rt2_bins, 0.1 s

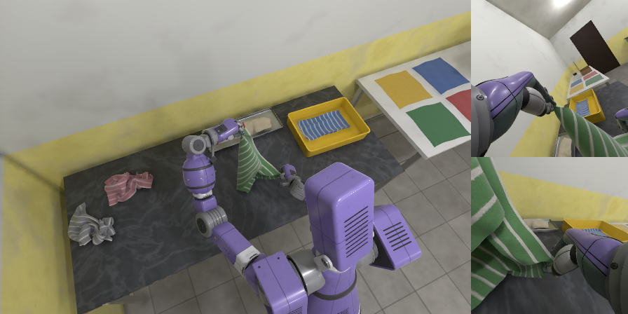R 481 -107 116, 35 26 -90, 80 -59 15, 0, tips 14 39 125, 20 51 126, 4 51 126, -12 47 121. L 585 64 443, 15 -59 -79, -20 77 -61, 0, tips 14 -48 123, 22 -53 126, 4 -46 125, -12 -47 121. Base. Camera 47 314 1308, 45 -19 -87, -39 -92 0

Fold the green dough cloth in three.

0 130 127 135 121 127 129 253 128 128 128 128 128 128 128 128 128 128 128 128 135 135 124 130 130 137 255 128 128 128 128 128 128 128 128 128 128 128 128 128 128 128
